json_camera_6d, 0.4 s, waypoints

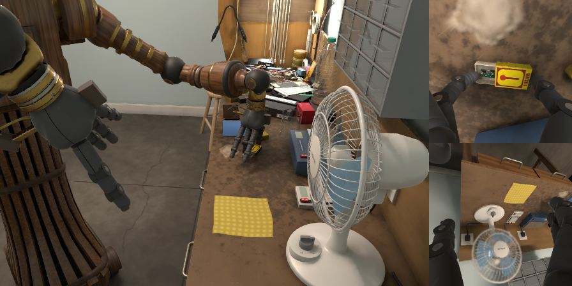R -153 33 514, 39 62 68, -32 -60 73, 126, tips 0 -76 145, 23 74 146, 0 74 146, -23 102 129. L 129 15 1143, -2 88 48, 52 -40 75, 74, tips 0 53 145, 23 -102 129, 0 -39 147, -23 -103 129. Camera 596, 1 -87 -49
{"right": {"position": [-0.153, 0.033, 0.514], "rotation": [-0.863, 0.503, 0.039, -0.318, -0.603, 0.732], "gripper": 0.126, "thumb": [0.000, -0.076, 0.145], "index": [0.023, 0.074, 0.146], "middle": [0.000, 0.074, 0.146], "ring": [-0.023, 0.102, 0.129]}, "left": {"position": [0.129, 0.015, 1.143], "rotation": [-0.852, -0.262, 0.454, 0.524, -0.396, 0.754], "gripper": 0.074, "thumb": [0.000, 0.053, 0.145], "index": [0.023, -0.102, 0.129], "middle": [0.000, -0.039, 0.147], "ring": [-0.023, -0.103, 0.129]}}

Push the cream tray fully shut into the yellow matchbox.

{"right": {"position": [-0.151, 0.033, 0.514], "rotation": [-0.864, 0.502, 0.038, -0.318, -0.603, 0.732], "gripper": 0.126, "thumb": [0.000, -0.075, 0.145], "index": [0.023, 0.074, 0.146], "middle": [0.000, 0.074, 0.146], "ring": [-0.023, 0.102, 0.130]}, "left": {"position": [0.132, 0.018, 1.151], "rotation": [-0.854, -0.265, 0.448, 0.521, -0.412, 0.748], "gripper": 0.054, "thumb": [0.000, 0.041, 0.145], "index": [0.023, -0.099, 0.132], "middle": [0.000, -0.026, 0.145], "ring": [-0.023, -0.101, 0.131]}}
